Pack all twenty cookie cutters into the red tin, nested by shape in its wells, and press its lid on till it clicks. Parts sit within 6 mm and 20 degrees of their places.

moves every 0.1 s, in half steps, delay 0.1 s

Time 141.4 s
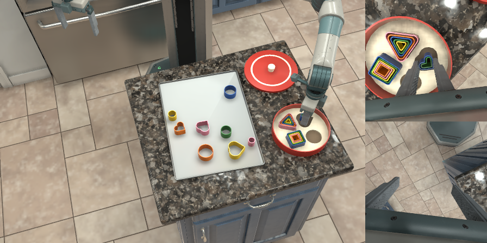C557 R378811561500600500594500467128e312757613 L597862479500600500549500587033e614780561

L500502503500500500500
hold
hold
L499498501
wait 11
L499498501500500500510
L499498501500500500506
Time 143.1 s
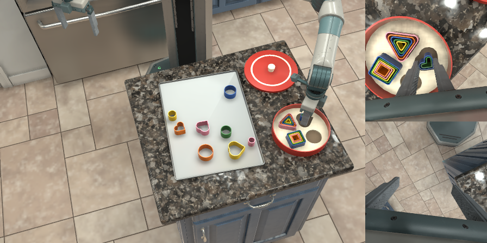C557 R378811561500600500594500467128e312757613 L597862479500600500549499587033e614780561

hold
L499496504
hold
L499494504
L500490503
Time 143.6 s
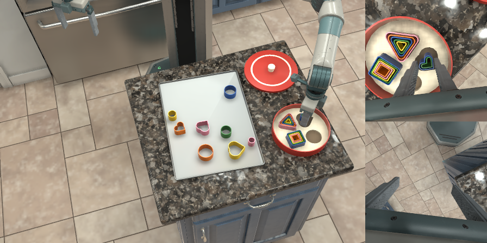C557 R378811561500600500594500467128e312757613 L597862479500600501549499587039e614780561

L500466503
L499440504
L487430502499498501500
L472434503500494500512
L446450501500488500500
